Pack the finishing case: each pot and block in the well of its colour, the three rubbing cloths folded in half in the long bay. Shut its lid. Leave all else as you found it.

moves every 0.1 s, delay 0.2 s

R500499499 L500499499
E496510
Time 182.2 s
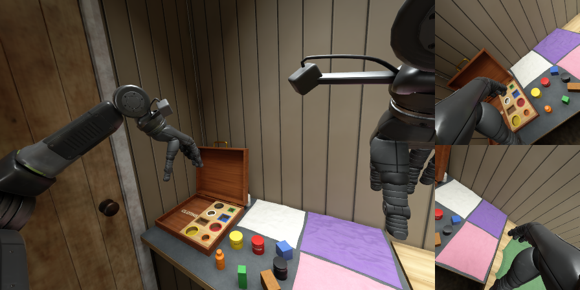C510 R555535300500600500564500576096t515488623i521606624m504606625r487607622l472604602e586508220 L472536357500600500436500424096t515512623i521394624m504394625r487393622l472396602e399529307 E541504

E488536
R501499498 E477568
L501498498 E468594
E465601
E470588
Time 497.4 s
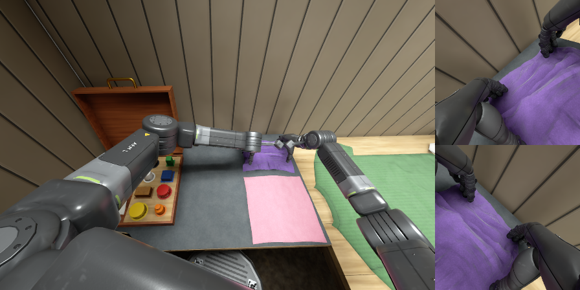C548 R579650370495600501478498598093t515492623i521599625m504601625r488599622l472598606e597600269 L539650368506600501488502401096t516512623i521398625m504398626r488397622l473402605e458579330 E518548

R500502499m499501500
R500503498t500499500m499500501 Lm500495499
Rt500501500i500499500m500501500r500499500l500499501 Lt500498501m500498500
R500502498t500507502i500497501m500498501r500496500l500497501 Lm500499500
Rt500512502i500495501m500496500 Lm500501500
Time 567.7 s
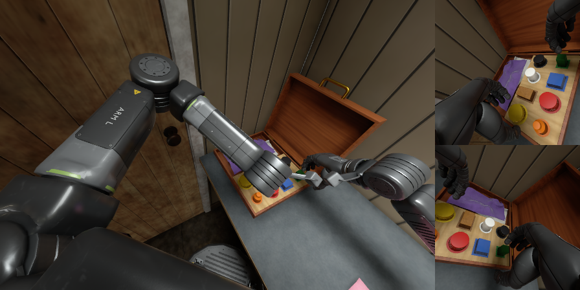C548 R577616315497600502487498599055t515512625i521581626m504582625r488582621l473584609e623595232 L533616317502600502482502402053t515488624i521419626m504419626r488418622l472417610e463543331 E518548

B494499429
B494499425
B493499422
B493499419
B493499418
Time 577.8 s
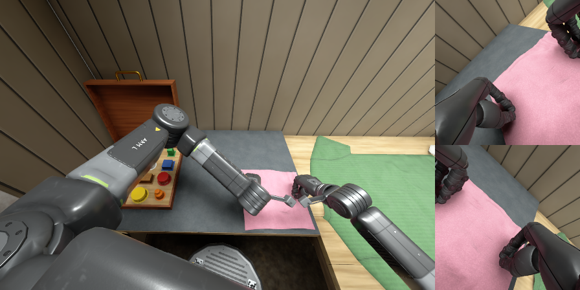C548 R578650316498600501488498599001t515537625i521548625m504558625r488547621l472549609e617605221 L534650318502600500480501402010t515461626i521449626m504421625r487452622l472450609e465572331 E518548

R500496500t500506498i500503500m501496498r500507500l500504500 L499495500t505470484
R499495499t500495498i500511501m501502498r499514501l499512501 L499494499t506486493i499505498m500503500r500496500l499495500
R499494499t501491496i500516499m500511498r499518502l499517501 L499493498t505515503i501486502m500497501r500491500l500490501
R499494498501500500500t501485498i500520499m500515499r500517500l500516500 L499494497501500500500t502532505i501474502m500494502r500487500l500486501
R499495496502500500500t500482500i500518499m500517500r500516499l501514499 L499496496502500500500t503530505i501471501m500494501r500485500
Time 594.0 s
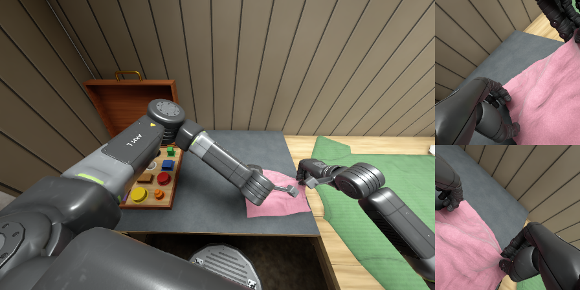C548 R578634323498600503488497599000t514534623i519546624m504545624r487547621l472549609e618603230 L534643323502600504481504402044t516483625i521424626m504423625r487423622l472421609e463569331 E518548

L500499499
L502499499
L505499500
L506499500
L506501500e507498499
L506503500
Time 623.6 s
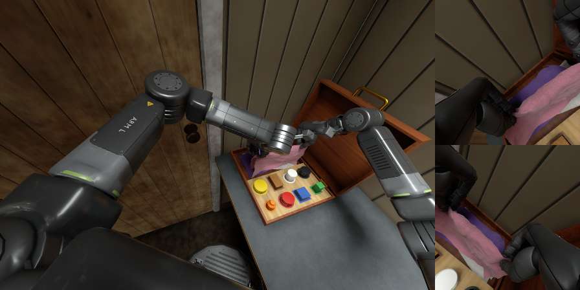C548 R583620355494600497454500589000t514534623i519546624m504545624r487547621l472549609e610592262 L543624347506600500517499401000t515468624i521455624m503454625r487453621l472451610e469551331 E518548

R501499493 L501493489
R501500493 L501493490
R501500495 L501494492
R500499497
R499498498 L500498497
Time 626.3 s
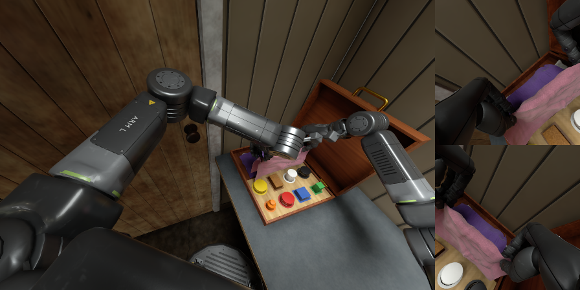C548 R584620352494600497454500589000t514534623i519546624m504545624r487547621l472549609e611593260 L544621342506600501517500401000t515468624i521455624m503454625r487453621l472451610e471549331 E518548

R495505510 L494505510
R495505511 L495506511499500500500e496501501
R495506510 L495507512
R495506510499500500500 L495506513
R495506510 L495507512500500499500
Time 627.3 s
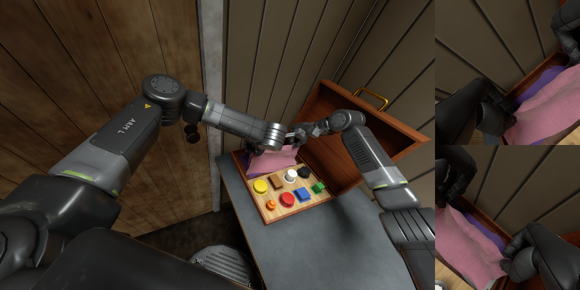C548 R581628363495600496454502589000t514534623i519546624m504545624r487547621l472549609e604593269 L540628354507600499516498401000t515468624i521455624m503454625r487453621l472451610e466553332 E518548

R495508510 L496508509499500499500
R495508510499500499500 L496509508499500499500
R495509510 L496509507499500499500
R495509510499500500500 L496509506499500500500
R495510509 L497509505499500500500
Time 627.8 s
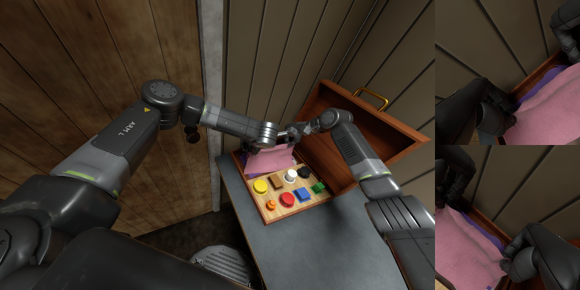C548 R579633368496600493454505589000t514534623i519546624m504545624r487547621l472549609e598591275 L539633359508600497516496401000t515468624i521455624m503454625r487453621l472451610e464557332 E518548

R495510510499500499500 L497510504e501504500
R496510509 L497510503499500499500e501504500
R496509507 L498508502
R497506505500500500500 L498506502
R498504503 L498504501
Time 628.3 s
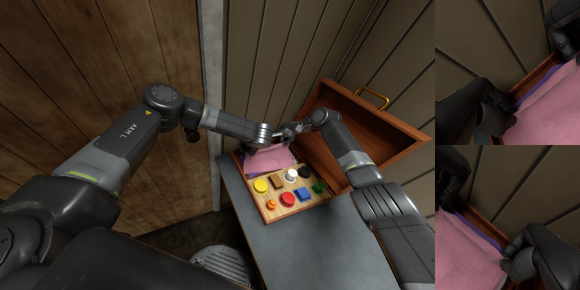C548 R577638374497600491454507589000t514534623i519546624m504545624r487547621l472549609e591589281 L537639361508600495515494401000t515468624i521455624m503454625r487453621l472451610e464559332 E518548

R499501502 L499502500
R499500500
hold
hold
hold
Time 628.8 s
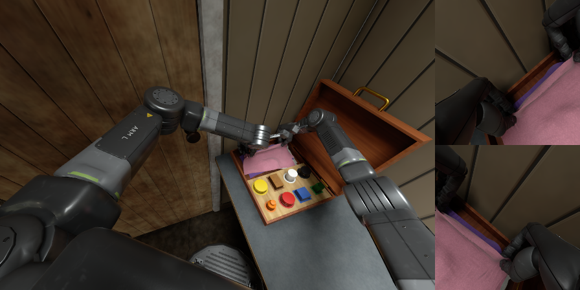C548 R576641376497600491454507589000t514534623i519546624m504545624r487547621l472549609e588587283 L537641362509599495515493401000t515468624i521455624m503454625r487453621l472451610e464561332 E518548

hold
hold
R500499499
hold
hold
R499498498
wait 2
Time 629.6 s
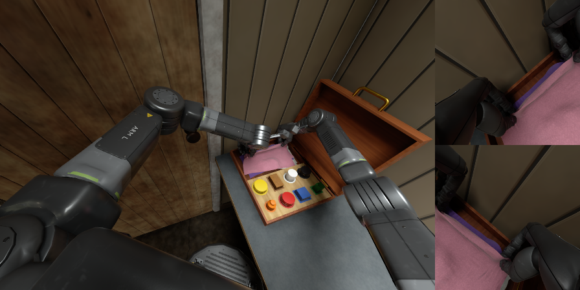C548 R576641376497600491454507589000t514534623i519546624m504545624r487547621l472549609e588588283 L537641362509599495515493401000t515468624i521455624m503454625r487453621l472451610e464561332 E518548

R500497498 L499498499
R501496497 L500496498
R501494494 L500493497
R501491492 L501492496
R502489490 L501490495500499501500
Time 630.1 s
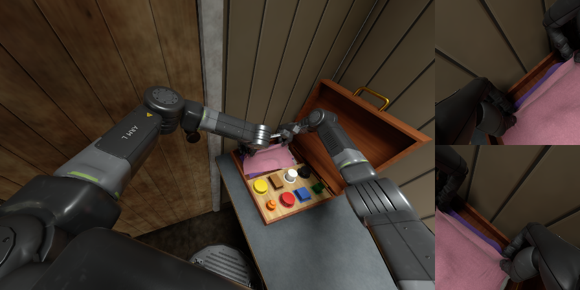C548 R576640376497600491454507589000t514534623i519546624m504545624r487547621l472549609e589588282 L537641362509599495515493401000t515468624i521455624m503454625r487453621l472451610e464561332 E518548

R503488490 L501489493
R503487489501500501500 L501488493501500501500
R502486489 L502488493
R502487489 L502488493501500500500
R502488490501500500500 L502489492501500500500
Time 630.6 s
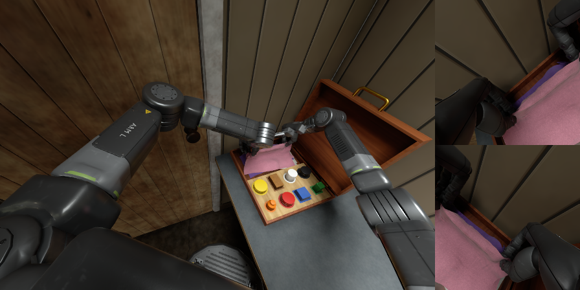C548 R578635371496600492454506589000t514534623i519546624m504545624r487547621l472549609e595590278 L538635359507600496516494401000t515468624i521455624m503454625r487453621l472451610e464558332 E518548

R502488490 L502489492
R502488490501500501500 L502489491501500500500
R503487490501500501500 L502489491502500501500e504492499
R503488489 L502490491e505492499
R503489488501500500500e511498490 L503490491e505493499
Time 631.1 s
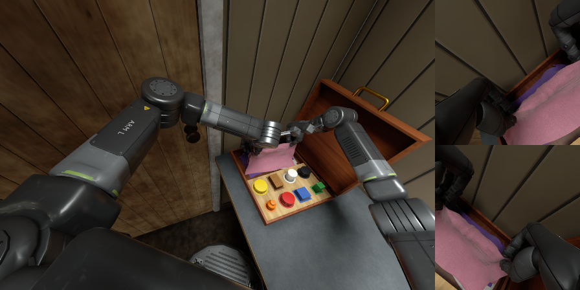C548 R580629366496600494454504589000t514534623i519546624m504545624r487547621l472549609e600591273 L539630355507600497516496401000t515468624i521455624m503454625r487453621l472451610e465555332 E518548

R503491487 L502491491501500500500
R504491486501500500500 L503492491
R503494484501500501500 L502495491501500500500
R504494483 L502495491
R504494483 L502495491
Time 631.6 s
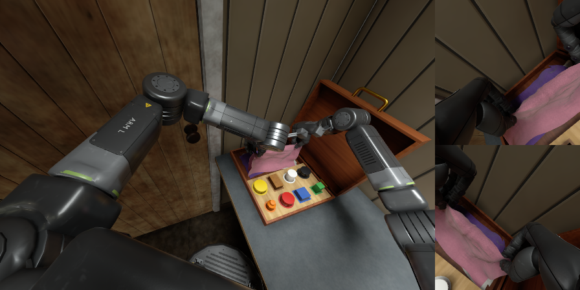C548 R582624359495600496454502589000t514534623i519546624m504545624r487547621l472549609e606592267 L541626351506600499516498401000t515468624i521455624m503454625r487453621l472451610e467552332 E518548

R503495486 L502495492501500500500
R502496489501499500500 L501496494
R501497492 L501497496
R500497495500500500500
hold
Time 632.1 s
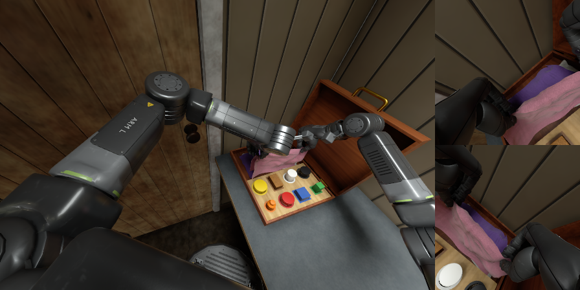C548 R584622352495600497454500589000t514534623i519546624m504545624r487547621l472549609e611593260 L543625348506600501516500401000t515468624i521455624m503454625r487453621l472451610e469551331 E518548

hold
R499499499
hold
hold
hold
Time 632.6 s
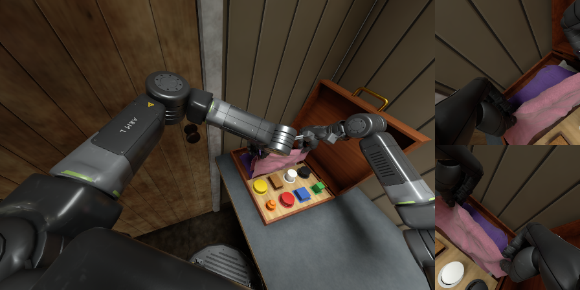C548 R584622351495600497454500589000t514534623i519546624m504545624r487547621l472549609e612593259 L543624347506600501516500401000t515468624i521455624m503454625r487453621l472451610e469551331 E518548

R499500500
R498503501 L498500500
R497505502 L498502501
R497507503 L497503503
R497507505 L497503505
R496508507 L496504506
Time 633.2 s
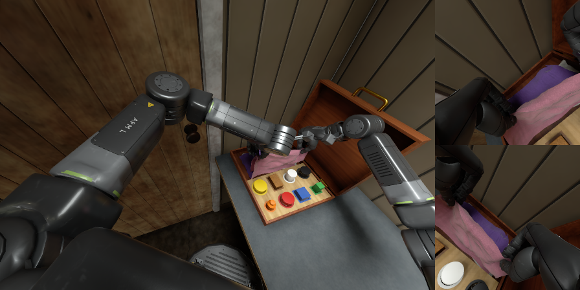C548 R584624352495600497454501589000t514534623i519546624m504545624r487547621l472549609e611594259 L543625348506600501516500401000t515468624i521455624m503454625r487453621l472451610e469552331 E518548

R496507508 L495505507
R496506508 L495505507499500500500
R496505508499500499500 L496504508
R495505509 L496504508
R495505509 L496505507499500500500
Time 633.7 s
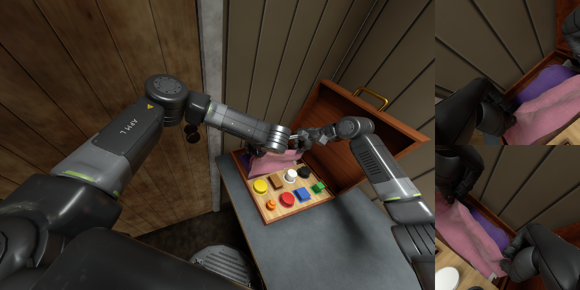C548 R583628356494600497454500589000t514534623i519546624m504545624r487547621l472549609e608595262 L542628351506600500516499401000t515468624i521455624m503454625r487453621l472451610e468553331 E518548

R495504509 L496505506
R496505509499500499500 L496505506499500499500
R496505509 L496505506
R496505510499500500500 L496506507499499499500e500500500
R496505510499500500500 L496506507e499501500
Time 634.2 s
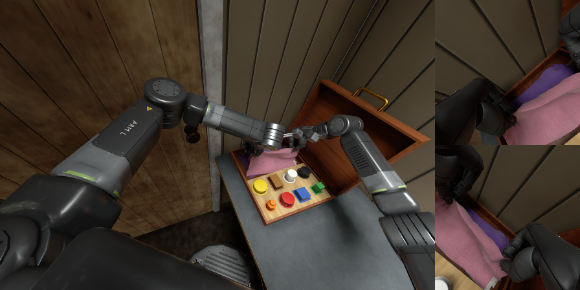C548 R581632361495600495454503589000t514534623i519546624m504545624r487547621l472549609e604594267 L540631355506600498516497401000t515468624i521455624m503454625r487453621l472451610e466555332 E518548

R496505509499500499500 L496505506499500500500
R495506509 L496506505
R495505510 L497505505499500499500
R495506511499500500500 L497506504
R496506511 L497507503
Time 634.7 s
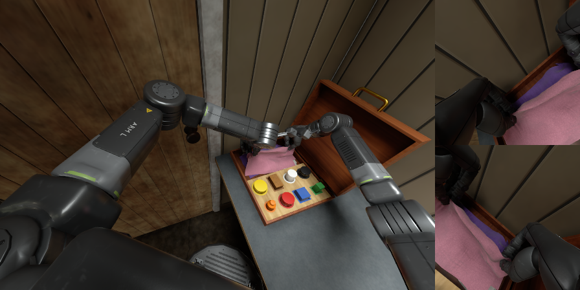C548 R579635366496600493454505589000t514534623i519546624m504545624r487547621l472549609e599593273 L539635359507600496517495401000t515468624i521455624m503454625r487453621l472451610e465557332 E518548

R495506511500500499500 L497508503
R495505510500500499500 L497508503499500500500
R496505509 L498507503
R496504509 L498505502
R496504507 L498504501
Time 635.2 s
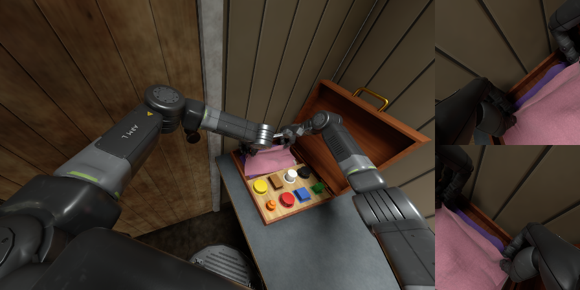C548 R577639372496600491454506589000t514534623i519546624m504545624r487547621l472549609e593590279 L538639361507600495517494402000t515468624i521455624m503454625r487453621l472451610e465560332 E518548

R498502503 L498503500
R499500502 L499501500
hold
L500499499
hold
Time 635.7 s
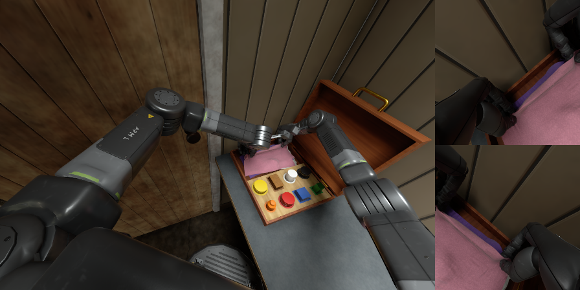C548 R576641376496600491454506589000t514534623i519546624m504545624r487547621l472549609e588588282 L537642362508600495517493402000t515468624i521455624m503454625r487453621l472451610e465562332 E518548

hold
R499499499499500500500 Lm501505497
Rt503513496i501497498m501502499r500505501l499505501 Lt502483494i499503498m501498499r500495501l499495500
Rt502501500i502511502m500510500r500510501l498512501 Lt501496499i500487503m500490500r499486501l499488501
R499499498t501492501i501520501m500521501r500522502l499519501 Lt500506500i500480501m500480501r500483501l499481500
Rt501488502i500518501r500517501l501513500 Lt500510501i500480501m500483501r501489500l500484500
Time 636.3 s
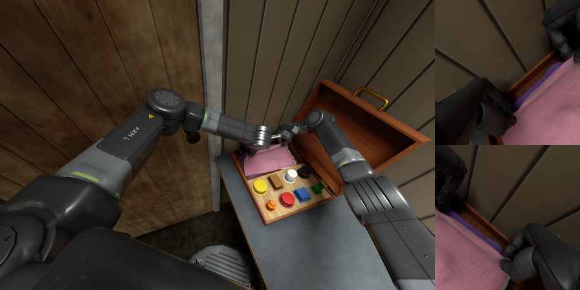C548 R576642376496599490454507589000t514535623i520547624m504546625r487548621l472550610e588587283 L537642362508600495517493402000t515468624i521454624m503453625r487452621l472450610e465562332 E518548

Rt500490501i500514500m500513501r500510499l501507499 Li500487499m501487500r501492499l501492499
Rt500496500i500505500l501505499 Li500495500m501495500r500495499l501496499
Rl501504499 Lt500501500m500498500r500496500
hold
hold
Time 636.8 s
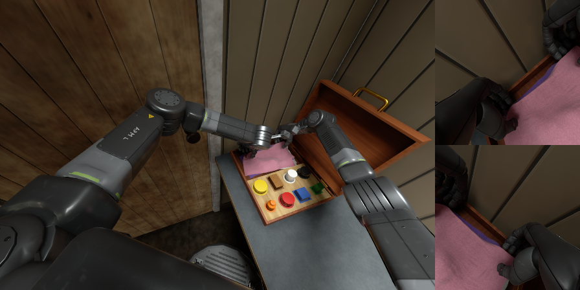C548 R576642376496599490454507589028t515525624i521568625m504568626r487568622l472568610e588588283 L537642362508600495517493402028t515475624i521431625m504432625r488433621l472431609e465562332 E518548

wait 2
R499496500501500500500 L499497501501500500500
R498493501502500500500 L498494502502500500500
R498489502504500501500 L498489502503500501500
R498486502504500502500 L498485502504500502500
R500483499504500501500 L499483500504500501500
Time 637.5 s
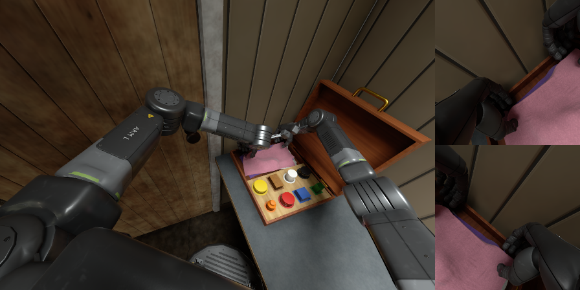C548 R576641376496600492454506589029t515525624i521568625m504569626r487569622l473571609e588588283 L537641363508600496517495402028t515475624i521431626m504432625r488431622l472429609e464561332 E518548

R500482497503500501500 L500483497503500501500e502487500
R501483495502500501500 L501483496502500501500
R501483495502500501500 L501483495502500501500
R500484495 L501484495
R500485496501500501500 L500486496501500500500
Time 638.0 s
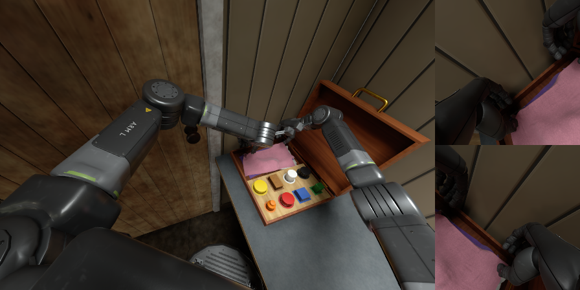C548 R576633377494600498454499589029t515525624i521568625m504569626r487569622l473571609e592589280 L537633363505600502517501401028t515475624i521431626m504432625r488431622l472429609e465556332 E518548

R500489497 L499490497501500500500
R499493498501500500500 L499493498
L500496499
hold
hold
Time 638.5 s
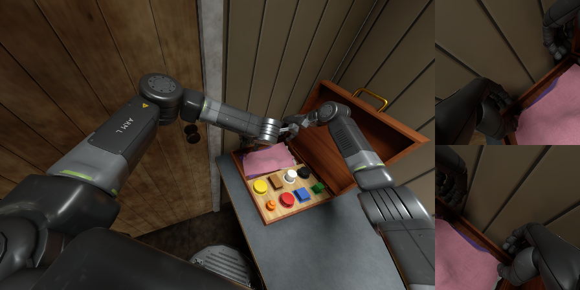C548 R576627375493600500454497589029t515525624i521568625m504569626r487569622l473571609e595589278 L537627361505600504517503401028t515475624i521431626m504432625r488431622l472429609e465553332 E518548

R501500498502501499500
R502501497504501498500t500497501i500503500m500503500r500503500l500503500
R504504495507501497500t500492501i500509500m500508500r500509500l500509500
R504505494510502497500t500487500i500514500m500513500r501512500l500511500
R506507494511503496500t500484500i500516500m500515500r501513500l500516500
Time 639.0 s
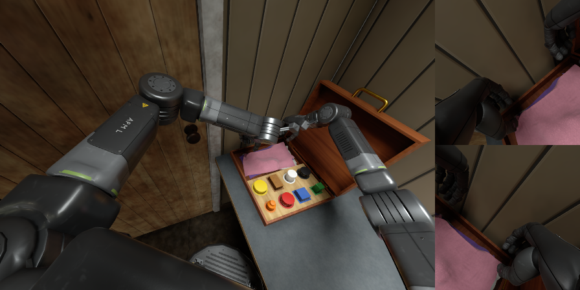C548 R577628375495600503455495589030t515524624i521569625m504569626r487569622l473571609e596590276 L538627361505600504517503401028t515475624i521431626m504432625r488431622l472429609e465553332 E518548

R506507494511503495500t500487500i500512500m500513500r500513500l500512499
R505508494511502495500t500492500i500507500e511514480
R505508494511502496500l500502499
R506510494511502496500
R505511495510502496500 L499498500501500500500
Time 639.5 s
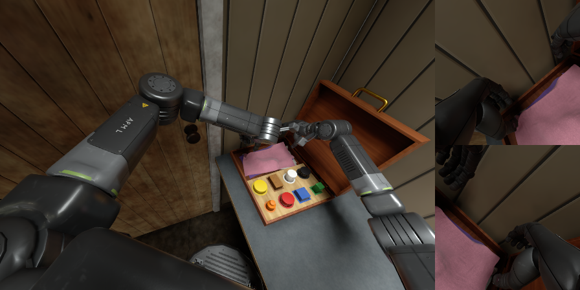C548 R580631373502598520458483589066t515507625i521588626m504587626r488587622l473589609e602598266 L538627361505600504517503401028t515475624i521431626m504432625r488431622l472429609e465553332 E518548

R504513497506502497500
R502512499503501499500 L499499499
R501508500
R499505499
hold
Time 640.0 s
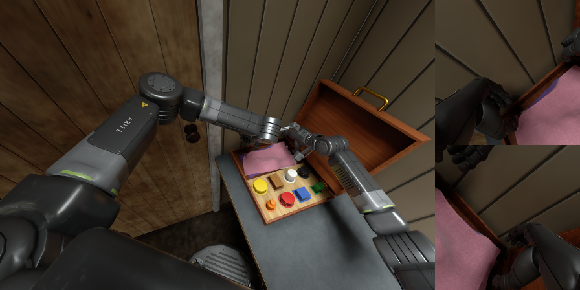C548 R584637372509593535459471587070t515505625i521589626m504589626r487590622l473588609e603604258 L537626362504600504517504401028t515475624i521431626m504432625r488431622l472429609e465552332 E518548

R499500499
hold
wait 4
R499499499
R499501500
R500502500
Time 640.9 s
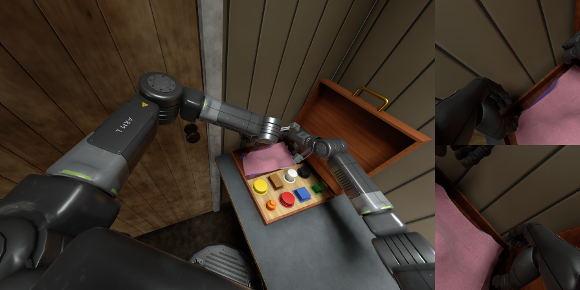C548 R584639372509593536459471586070t515505625i521589626m504589626r487590622l473588609e603604258 L538626361504600504517504401028t515475624i521431626m504432625r488431622l472429609e465552332 E518548

R500502500
R500502500
R500503500
R500503500
R499503499
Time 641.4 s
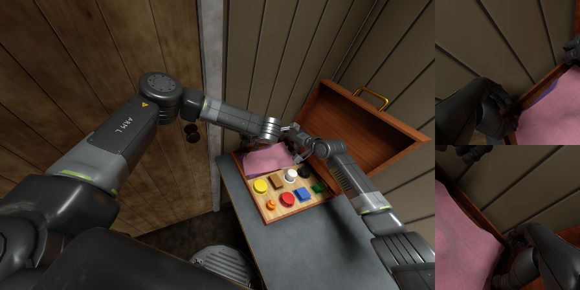C548 R584640372509593536459471586070t515505625i521589626m504589626r487590622l473588609e603605258 L538626361504600504517504401028t515475624i521431626m504432625r488431622l472429609e465552332 E518548

R499503499
R499503499
R499503499
R499502499
R499501500
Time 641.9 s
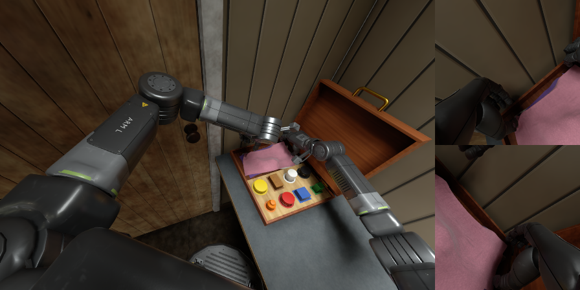C548 R585643372509593536459471586070t515505625i521589626m504589626r487590622l473588609e602605258 L538626361504600504517504401028t515475624i521431626m504432625r488431622l472429609e465552332 E518548

hold
R499499499
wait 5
R500499498
R500499497
R500499496
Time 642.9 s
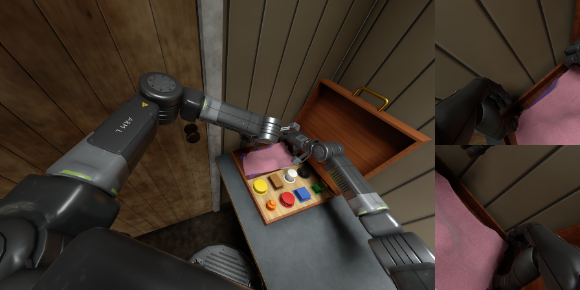C548 R585644372509593536459471586070t515505625i521589626m504589626r487590622l473588609e602605258 L538626361504600504517504401028t515475624i521431626m504432625r488431622l472429609e465552332 E518548

R499498496
R499498497
R500499497
R500499497
R500499497
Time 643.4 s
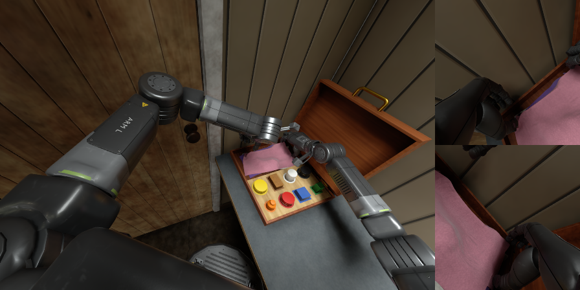C548 R585644371509593536459471586070t515505625i521589626m504589626r487590622l473588609e602606257 L538626361504600504517504401028t515475624i521431626m504432625r488431622l472429609e465552332 E518548

R500498497
R500498496
hold
R499499498
hold
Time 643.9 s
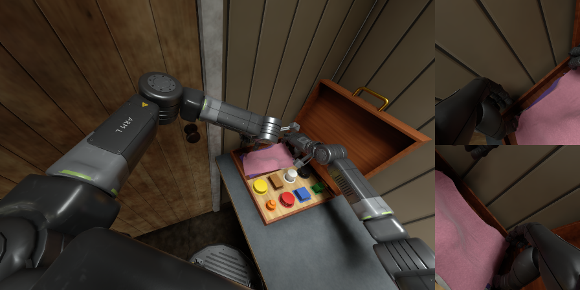C548 R585644369509593536459471586070t515505625i521589626m504589626r487590622l473588609e603606255 L538626361504600504517504401028t515475624i521431626m504432625r488431622l472429609e465552332 E518548

R499499499
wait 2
R499498499
R499497499
R499495500
R499494501
R498495503
R497497504
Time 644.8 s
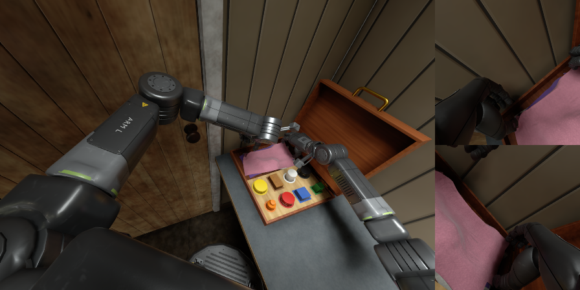C548 R585643369509593536459471586070t515505625i521589626m504589626r487590622l473588609e604606255 L538626361504600504517504401028t515475624i521431626m504432625r488431622l472429609e465552332 E518548

R498500504
R499502503
R498503501
R498503500
R499502499
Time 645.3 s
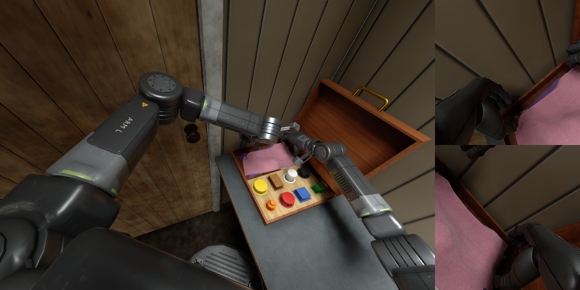C548 R585643371509593535459471586070t515505625i521589626m504589626r487590622l473588609e603605257 L538626361504600504517504401028t515475624i521431626m504432625r488431622l472429609e465552332 E518548

R499501499
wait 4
R499501499
Rt501499500
hold
Rt501499500
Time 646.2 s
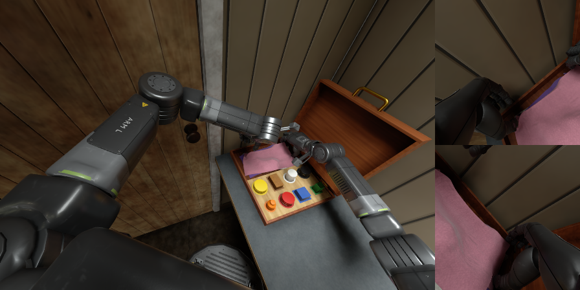C548 R585644372509593535459471586070t514505625i521589626m504589626r487590622l473588609e602606257 L538626361504600504517504401028t515475624i521431626m504432625r488431622l472429609e465552332 E518548

Rt502498499
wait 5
R499500498
R499500497t502498501
R500500496
R500500495
R500501495
R500501495
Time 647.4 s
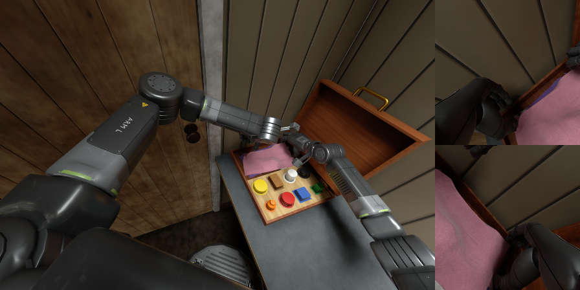C548 R585644371509593536459471586070t515505624i521589626m504589626r487590622l473588609e602606257 L538626361504600504517504401028t515475624i521431626m504432625r488431622l472429609e465552332 E518548

R500500495t502497500
R501500495
R501501496t502496500
R500501496
R500500497
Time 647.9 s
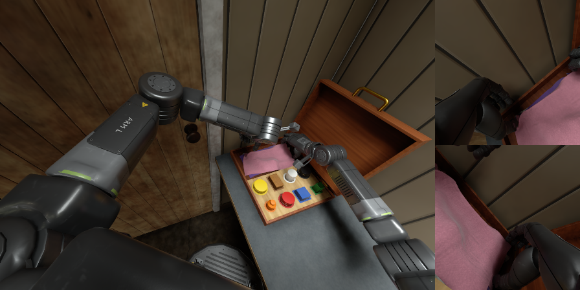C548 R585644369509593536459471586069t515505625i521589626m504589626r487590622l473588609e603606255 L538626361504600504517504401028t515475624i521431626m504432625r488431622l472429609e465552332 E518548

hold
Rt500501500i500499500m500499500r500496500l500499500
Rt500506500i500497500m500498499r500495500l500498500
Rt500507500
Ri500497500m500498500r500497500l499501499
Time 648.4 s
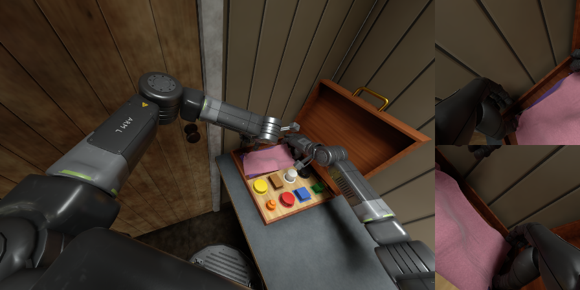C548 R586644368509593535459471586069t515505625i521589626m504589626r487589622l473587610e604606254 L538626361504600504517504401028t515475624i521431626m504432625r488431622l472429609e465552332 E518548

R499500499i500498500m500497500r500496500l499500498
Rt500501500i500498500r500496500l499500498
Rm500497500r500496500l499498498
Ri500498500r500497500
Rl500499500
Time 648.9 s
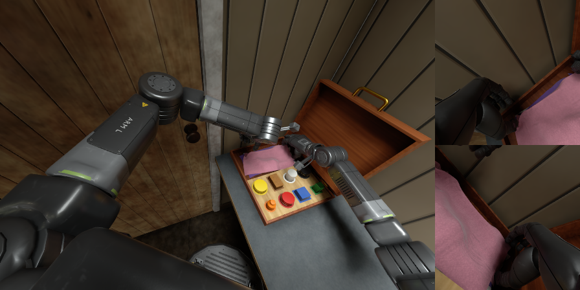C548 R586645368509593535459471587059t515511625i521585626m504585625r487582622l473582610e604607254 L538626361504600504517504401028t515475624i521431626m504432625r488431622l472429609e465552332 E518548

Rm500499500r500498500l500499500
hold
Rm500499500l500499500
R499499499r500499500l500499500
R499499498
R500500497
R500500496i500499500m500499500r500499500l500499500
R499500495
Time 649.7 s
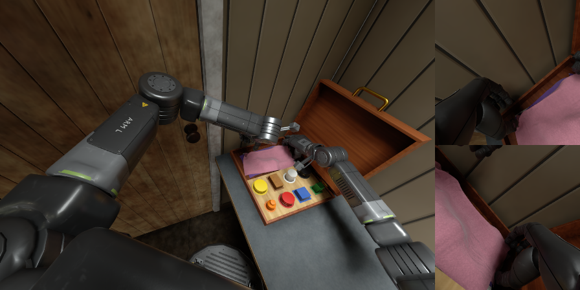C548 R586645368509593535459471586056t514512625i521583626m504582625r487577622l472579609e604607254 L538626361504600504517504401028t515475624i521431626m504432625r488431622l472429609e465552332 E518548

R499500496m500499500
R500500496t501499500i500499500m500499500r500499500l500499500
hold
R499500497t501499500i500498500m500499500r500499500l500499500
Rt501499500m500499500r500499500l500499500
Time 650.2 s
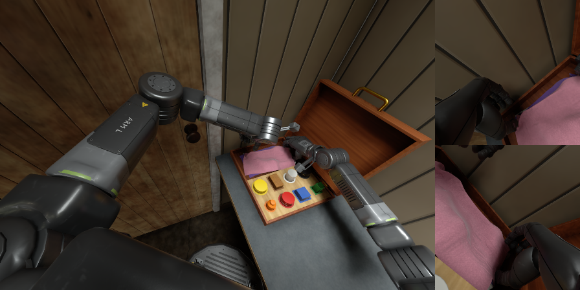C548 R586645366509593536459471586053t514514625i521582626m504581625r487576622l472578609e605607252 L538626361504600504517504401028t515475624i521431626m504432625r488431622l472429609e465552332 E518548

Rm500498500
Rt501499500i500499500r500498500l500498500
Rt501500500
Ri500499500m500499500
Ri500498500r500499500l500499500
Rm500499500
Rt501500500
Rm500499500r500499500l500499500
